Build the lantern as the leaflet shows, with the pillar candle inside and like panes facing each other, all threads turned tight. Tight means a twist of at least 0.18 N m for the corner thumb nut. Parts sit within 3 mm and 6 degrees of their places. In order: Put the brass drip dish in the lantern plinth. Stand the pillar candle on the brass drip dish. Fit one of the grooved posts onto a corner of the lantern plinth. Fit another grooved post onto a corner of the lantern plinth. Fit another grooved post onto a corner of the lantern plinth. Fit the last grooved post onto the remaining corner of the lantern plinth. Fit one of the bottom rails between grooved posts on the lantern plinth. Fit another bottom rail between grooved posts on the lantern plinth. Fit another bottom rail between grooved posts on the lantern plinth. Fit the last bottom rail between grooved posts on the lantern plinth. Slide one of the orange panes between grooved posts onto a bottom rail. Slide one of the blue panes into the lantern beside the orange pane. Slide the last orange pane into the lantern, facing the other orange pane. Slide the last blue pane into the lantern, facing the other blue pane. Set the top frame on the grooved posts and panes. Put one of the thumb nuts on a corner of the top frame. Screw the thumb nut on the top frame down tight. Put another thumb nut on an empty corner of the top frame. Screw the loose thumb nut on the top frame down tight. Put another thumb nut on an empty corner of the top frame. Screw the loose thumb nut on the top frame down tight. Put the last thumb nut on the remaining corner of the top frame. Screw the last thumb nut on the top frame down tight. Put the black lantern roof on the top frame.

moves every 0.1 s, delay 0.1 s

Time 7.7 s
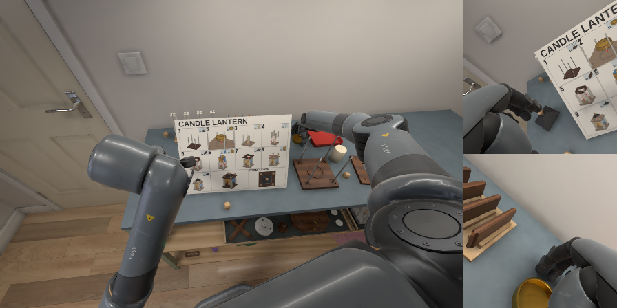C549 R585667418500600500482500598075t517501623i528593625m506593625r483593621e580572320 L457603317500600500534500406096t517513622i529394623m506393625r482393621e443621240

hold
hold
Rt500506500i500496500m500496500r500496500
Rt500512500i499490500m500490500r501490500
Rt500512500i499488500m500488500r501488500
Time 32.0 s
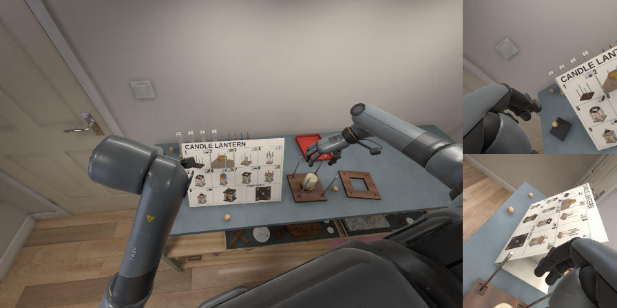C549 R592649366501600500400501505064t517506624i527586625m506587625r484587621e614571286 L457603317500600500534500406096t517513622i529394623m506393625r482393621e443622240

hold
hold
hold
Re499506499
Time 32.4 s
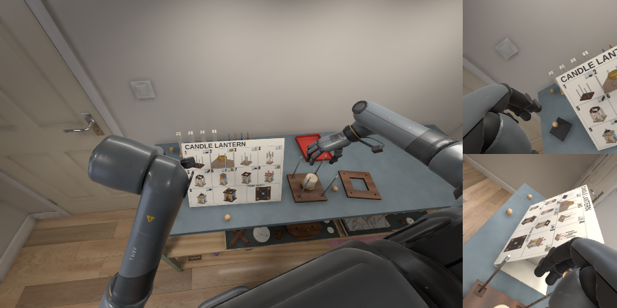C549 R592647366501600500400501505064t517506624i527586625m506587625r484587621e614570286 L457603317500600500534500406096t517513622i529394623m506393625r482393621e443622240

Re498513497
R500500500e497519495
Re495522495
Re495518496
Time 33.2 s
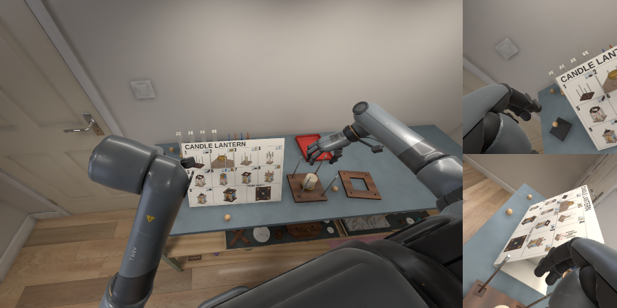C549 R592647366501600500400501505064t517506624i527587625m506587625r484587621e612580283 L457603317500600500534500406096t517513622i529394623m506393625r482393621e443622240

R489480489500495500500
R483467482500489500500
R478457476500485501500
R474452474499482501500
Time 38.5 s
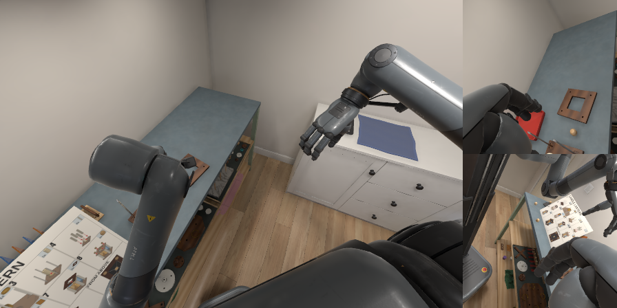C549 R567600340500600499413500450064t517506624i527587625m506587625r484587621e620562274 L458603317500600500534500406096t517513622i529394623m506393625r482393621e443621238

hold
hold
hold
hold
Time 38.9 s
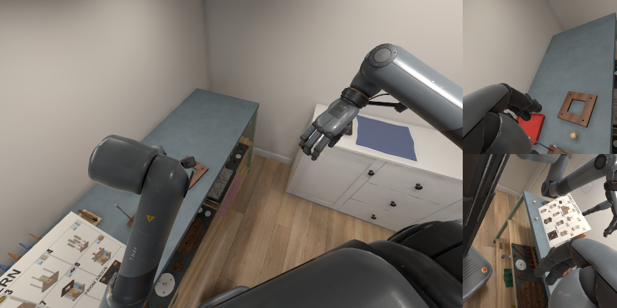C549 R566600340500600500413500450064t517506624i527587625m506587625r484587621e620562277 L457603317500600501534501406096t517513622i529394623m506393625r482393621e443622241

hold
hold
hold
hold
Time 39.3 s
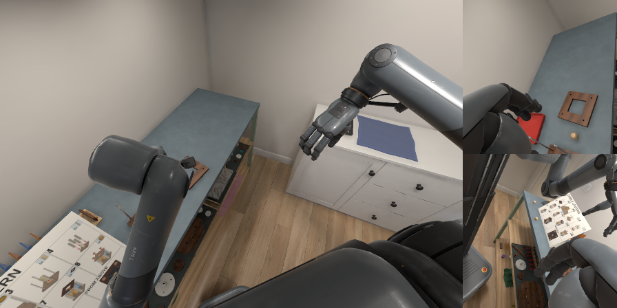C549 R567600340500600500413500450064t517506624i527587625m506587625r484587621e620562275 L457603317500600500534500406096t517513622i529394623m506393625r482393621e443621239

hold
hold
L488502500t500495501i499505501m500506500r501506500
L474505499500498500500t500489502i499511501m500511500r501511500
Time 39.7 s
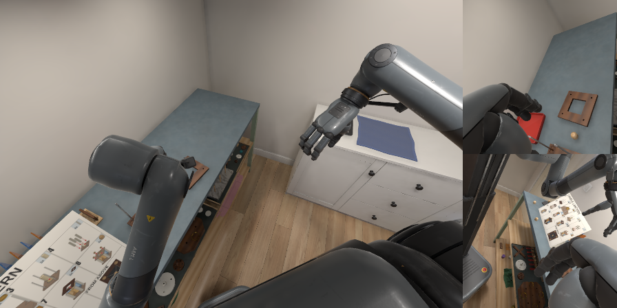C549 R566600340500600500413500450064t517506624i527587625m506587625r484587621e620562276 L457603317500600500534500406096t517513622i529394624m506393625r482393621e443622240

L459509497500494500500i499511501m500512500r501512500
L447511496500491500500t500488500i499512500m500512500r501512500e477502482
L441513494500489500500t500489500i499512500m500512500r501512500e462499480
L439513493500488500500t500490500i499512500m500512500r501512500e468499478
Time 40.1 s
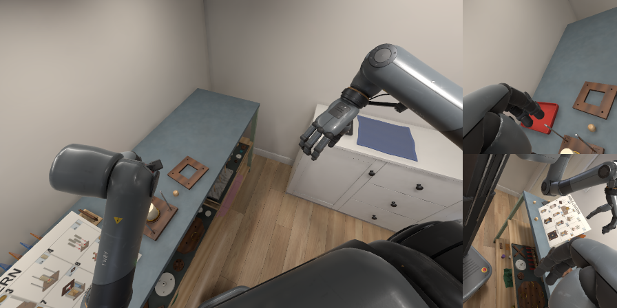C549 R566600340500600500413500450064t517506624i527587625m506587625r484587621e620562276 L437607316500600500543500410074t517499624i528409625m506408625r483408621e436623234

L438513493500487500500t500488500i499512500m500512500r501512500e482499479
L440513492500487501500t500488500i499510500m500511500r501511500e489500481
L441514491500488501500t500490500i500505500m500505500r500505500e491500483
L440514489500488501500t500498500i500503500m500504500r500504500e491499485
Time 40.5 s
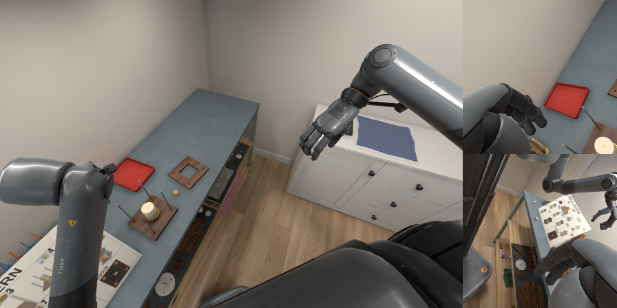C549 R567600340500600500413500450064t517506624i527587625m506587625r484587621e620562276 L410613313500600500560500420046t517485624i526423625m506422625r485422621e427622225

L440514487500487501500t500498500m500502500e491498487
L440513485500487501500t500495499i500506499m500503499
L441513483500488500500t500499500i500501500m500501500
L442513481500488500500t500494499i500503499m500502499
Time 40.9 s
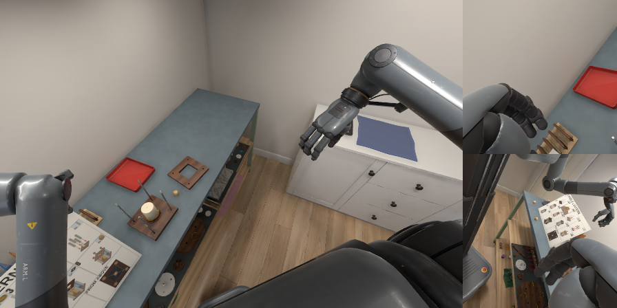C549 R567600340500600500413500450064t517506624i527587625m506587625r484587621e620562276 L380619306501600500575499434038t517480623i526427624m506425624r485425621e422621219

L444513479500488501500t500501500i500498500m500500501
L444513476500489501500
L445513473500490501500
L446512471500490501500
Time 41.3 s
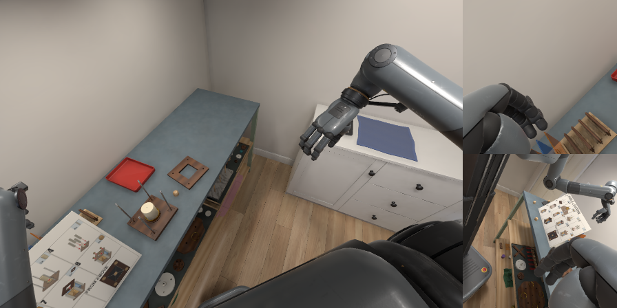C549 R567600340500600500413500450064t517506624i527587625m506587625r484587621e620562276 L358624297501600500584500446038t517480623i526426624m506425625r485425621e418620217

L448512468500491501500
L450512465500492500500e487493487
L452511462500494500500
L454510460
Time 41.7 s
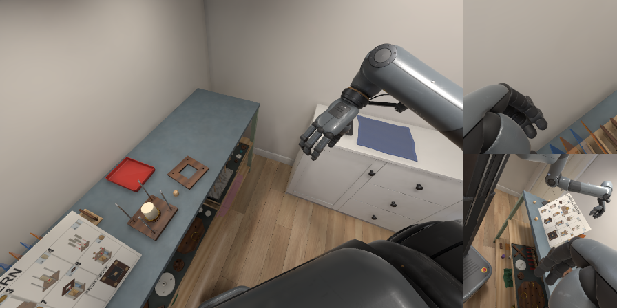C549 R567600340500600500413500450064t517506624i527587625m506587625r484587621e620562276 L335629283501600500591499458039t517481623i526426624m506425625r485425621e413617212

L456510457
L458510454
L461510452
L463510451
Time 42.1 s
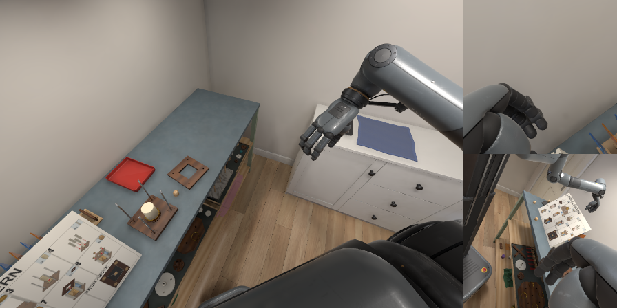C549 R567600340500600500413500450064t517506624i527587625m506587625r484587621e620562276 L313634261501600500591499459039t517481623i526426624m506425625r485425621e407613204

L465511450
L468512448
L471514447
L473517449
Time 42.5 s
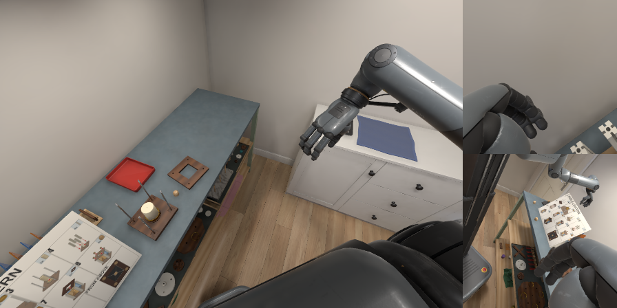C549 R567600340500600500413500450064t517506624i527587625m506587625r484587621e620562276 L300638241501600500591500459039t517481623i526426624m506425625r485425621e403609198

L478521456
L485524466
L492522479
L496517490
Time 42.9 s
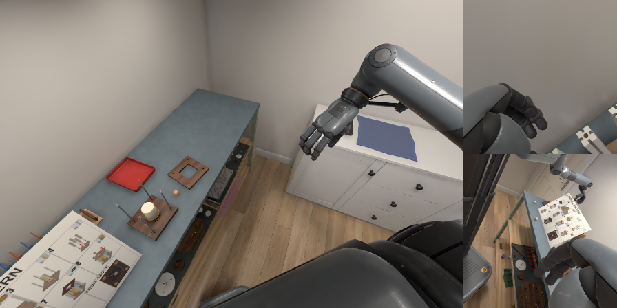C549 R567600340500600500413500450064t517506624i527587625m506587625r484587621e620562276 L291649223501600500591500459039t517481623i526426624m506425625r485425621e400605195

L499509497
L500503500
hold
hold
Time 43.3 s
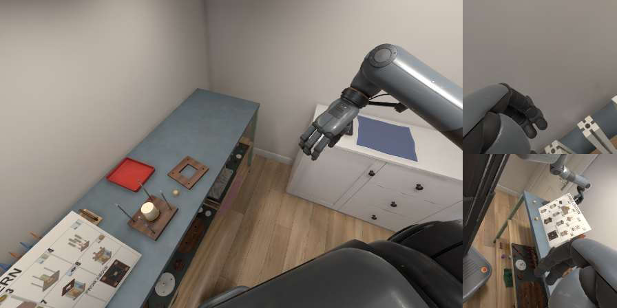C549 R567600340500600500413500450064t517506624i527587625m506587625r484587621e620562276 L290651222500600500591500459039t517481623i526426624m506425625r485425621e400605195

L499507500
L499515500
L499519501
L499520501
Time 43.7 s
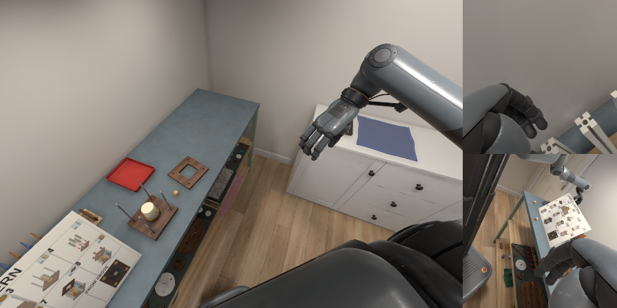C549 R567600340500600500413500450064t517506624i527587625m506587625r484587621e620562276 L290655222500600500591500459039t517481623i526426624m506425625r485425621e399605196

L499517501
L500513500
hold
hold
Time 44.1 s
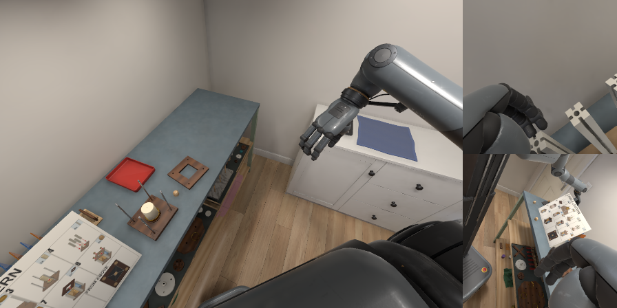C549 R567600340500600500413500450064t517506624i527587625m506587625r484587621e620562276 L290662222500600500591500459039t517481623i526426624m506425625r485425621e399605198

L500500500
hold
Lt500498500i500502500m500504499r500503500
Lt500492500i499507500m500509499r501509500
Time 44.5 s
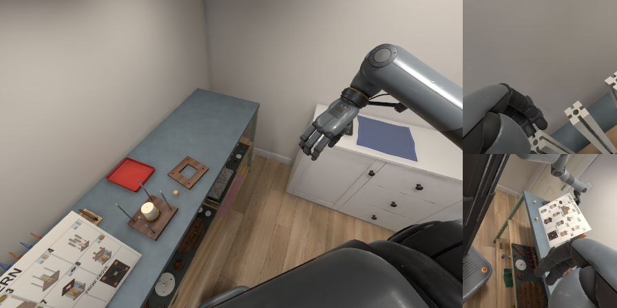C549 R567600340500600500413500450064t517506624i527587625m506587625r484587621e620562276 L290662222500600500591500459039t517481623i526426624m506426625r485425621e399605198

Lt500489500i499511500m500513499r501512500
Lt500489500i499511500m500511500r501512500
Lt500492500i500504500m500504500r501506500
Lt500502500r500504500
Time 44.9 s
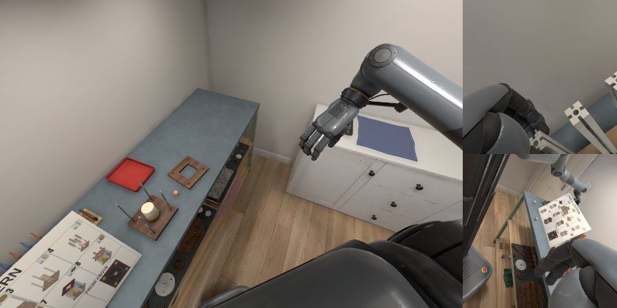C549 R567600340500600500413500450064t517506624i527587625m506587625r484587621e620562276 L289662222500600500591500459019t517472624i525436625m506437625r486438621e399605198

Lt500495498i500502499m500501499r500503500
Lt501489496i499507498m500504498
Lt502483495i499509497m500505498
hold
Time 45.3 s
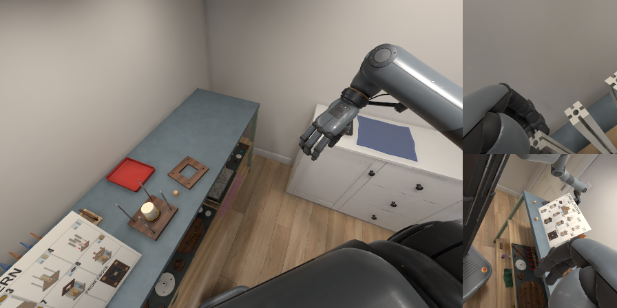C549 R567600340500600500413500450064t517506624i527587625m506587625r484587621e620562276 L290662222500600500591500459018t517470623i525436624m506437624r486441621e399605198

Li499510497m500506498r500501500
Lm500507498
hold
L500498500t502485495m500506498
L500487500
L500474499
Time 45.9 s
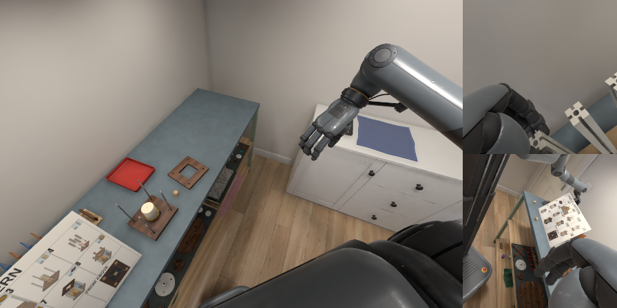C549 R567600340500600500413500450064t517506624i527587625m506587625r484587621e620562276 L290661222500600500591500459017t517470623i525437624m506437624r486442621e399605198

L501458499500502500500
L501445501500504500500
L502438505500506500500
L505436509500507499500
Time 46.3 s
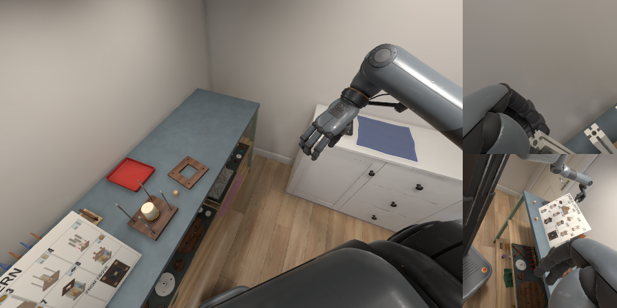C549 R567600340500600500413500450064t517506624i527587625m506587625r484587621e620562276 L290638223499600500589501454017t517470623i525436624m506437624r486442621e398602192

L507436513500508499500
L510438518500509499500
L514441524500511499500
L517444529501512500500
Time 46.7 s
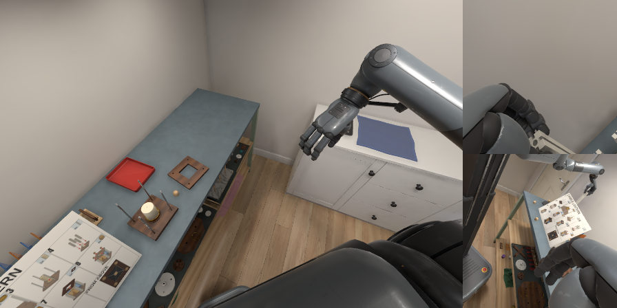C549 R567600340500600500413500450064t517506624i527587625m506587625r484587621e620562276 L295611231500600500582500443017t517470623i525436624m506437624r486442621e393596190

L520449535501514500500
L523454540500515499500
L526460545500516499500
L529466548500518499500
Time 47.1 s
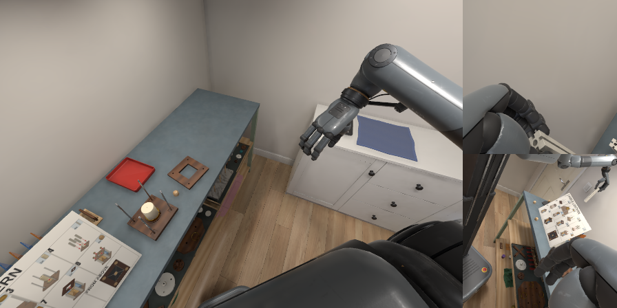C549 R567600340500600500413500450064t517506624i527587625m506587625r484587621e620562276 L305591248500600500567500426017t517470623i525436624m506437624r486442621e388590194

L531473550500519500500
L534478552501519500500
L536483553501519499500
L538487552501520499500
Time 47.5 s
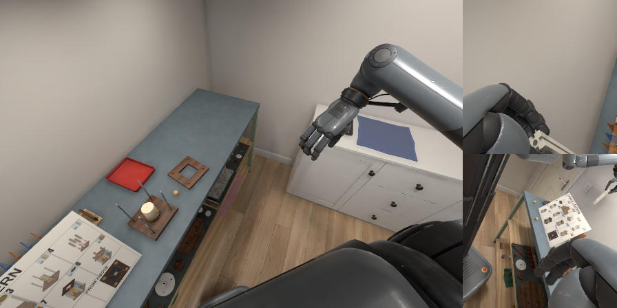C549 R567600340500600500413500450064t517506624i527587625m506587625r484587621e620562276 L320582270500600499544499410017t517470623i525436624m506437624r486442621e384587201

L540491552501520500500
L542494551501519500500
L544496548500519499500
L546497546500519499500
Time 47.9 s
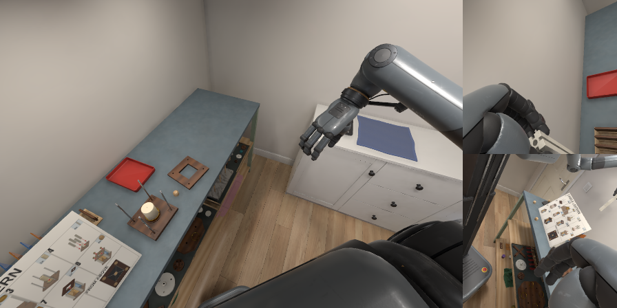C549 R567600340500600500413500450064t517506624i527587625m506587625r484587621e620562276 L336579289499600499520499402017t517470623i525436624m506437624r486442621e382586207

L548498545501519500500
L551499543501519500500
L553501539501518499500
L555502536501516499500
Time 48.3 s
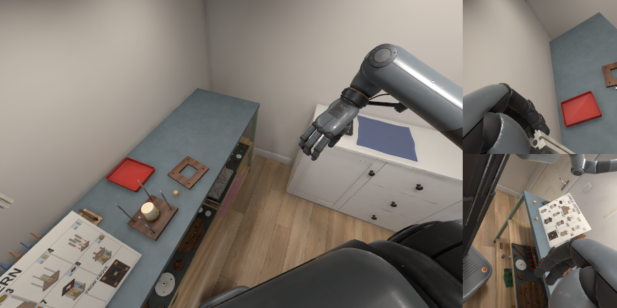C549 R567600340500600500413500450064t517506624i527587625m506587625r484587621e620562276 L361579309499600499488499401017t517470623i525436624m506437624r486442621e381585220

L557503534501515500500
L557504531501515500500
L558506528501514499500
L559508525501512499500
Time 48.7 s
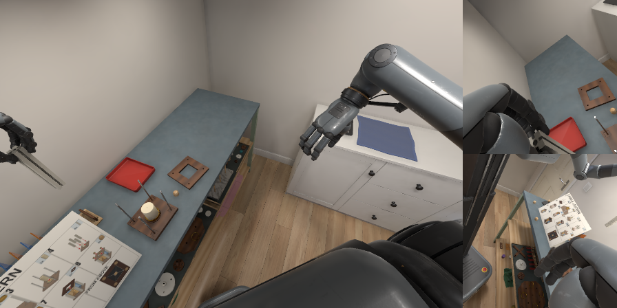C549 R567600340500600500413500450064t517506624i527587625m506587625r484587621e620562276 L383581321499600499469499405017t517470623i525436624m506437624r486442621e382586228

L560511522501510500500t502485496m500507497
L560514520501507500500
L558519517
L556525515500501499500
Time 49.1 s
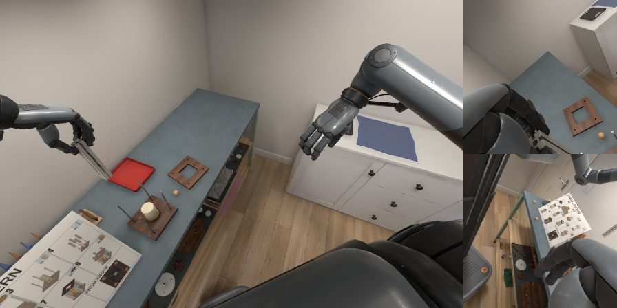C549 R567600340500600500413500450064t517506624i527587625m506587625r484587621e620562276 L412588332499600500457499410017t517470623i525437624m506438624r486442621e387590239

L551534512
L544541510e518522503
L531544506
L519543503
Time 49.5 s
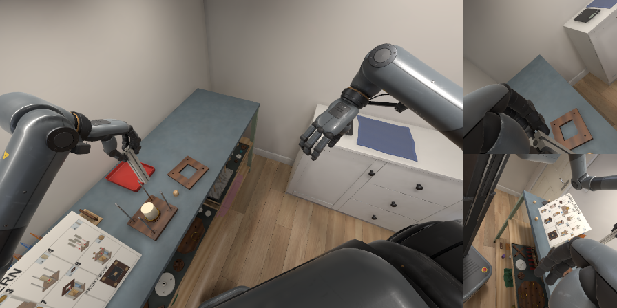C549 R566600340500600500413500450064t517506624i527587625m506587625r484587621e620562276 L431605336499600499456499410017t517470623i525437624m506438624r486442621e394598240

L509534501
L503523500
L500512499
hold
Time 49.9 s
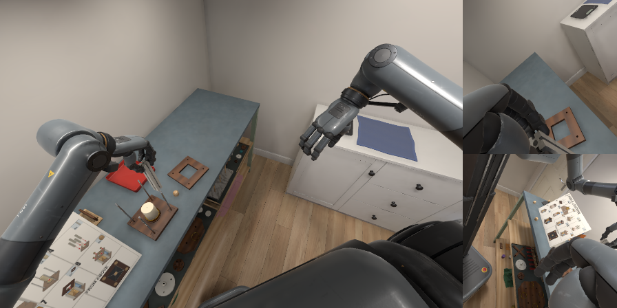C549 R567600340500600500413500450064t517506624i527587625m506587625r484587621e620562276 L434616336500600499456499410017t517470623i525437624m506438624r486442621e396601238

hold
hold
L500501500
L500503500
L501504500
